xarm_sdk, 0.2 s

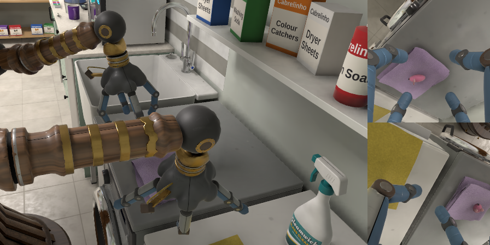R 539 -560 972, 8 26 -96, 34 90 27, 39, tips 0 -30 179, 144 0 160, 0 29 179, -144 0 160. L 522 -198 1018, 20 -4 -98, -7 100 -6, 100, tips 0 60 179, 60 0 179, 0 -59 179, -59 0 179. Camera 290 -1056 1540, 37 78 -51, 92 -38 8
right.set_servo_cartesian([539.4, -560.0, 971.8, 164.2, -0.8, 159.3])
right.set_gripper_position(172)
right.move_thumb(0.0, -29.7, 178.6)
right.move_index(143.6, 0.1, 159.7)
right.move_middle(0.2, 29.3, 178.9)
right.move_ring(-143.8, 0.0, 159.6)
left.set_servo_cartesian([521.7, -198.4, 1018.0, -176.7, 11.2, -175.1])
left.set_gripper_position(433)
left.move_thumb(0.0, 59.7, 179.2)
left.move_index(59.5, -0.1, 178.7)
left.move_middle(0.0, -59.5, 179.0)
left.move_ring(-59.4, 0.0, 178.7)

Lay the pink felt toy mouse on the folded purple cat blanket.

right.set_servo_cartesian([539.8, -560.0, 971.5, 164.2, -0.8, 159.3])
right.set_gripper_position(171)
right.move_thumb(0.0, -29.3, 178.8)
right.move_index(146.2, 0.1, 157.2)
right.move_middle(0.3, 29.5, 178.9)
right.move_ring(-147.0, 0.0, 156.4)
left.set_servo_cartesian([513.5, -184.3, 1025.2, -177.2, 10.8, -175.1])
left.set_gripper_position(436)
left.move_thumb(0.0, 59.9, 179.3)
left.move_index(59.8, -0.2, 178.6)
left.move_middle(0.0, -59.4, 179.0)
left.move_ring(-60.2, 0.0, 178.8)
